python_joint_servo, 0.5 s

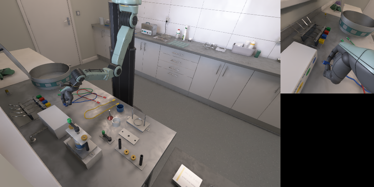R joints 54 22 90 -25 -95 97, 379 -540 64, 38 -19 -91, -82 -52 -24, 0, tips 21 43 127, 25 68 130, 8 54 76, -13 52 68. Torso joints 703. Base. Camera 1232 -342 745, -74 32 -59, 35 94 7
arm.servo_j([0.938, 0.382, 1.563, -0.445, -1.651, 1.702])
arm.gripper.move(0.000)
arm.move_thumb(0.021, 0.043, 0.127)
arm.move_index(0.025, 0.068, 0.130)
arm.move_middle(0.008, 0.054, 0.076)
arm.move_ring(-0.013, 0.052, 0.068)
torso.move(0.703)
base.move(0.000, 0.000, 0.000)

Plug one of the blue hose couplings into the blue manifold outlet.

arm.servo_j([0.952, 0.372, 1.582, -0.412, -1.616, 1.710])
arm.move_thumb(0.027, 0.071, 0.110)
arm.move_index(0.031, 0.041, 0.111)
arm.move_middle(0.008, 0.053, 0.077)
arm.move_ring(-0.013, 0.051, 0.068)
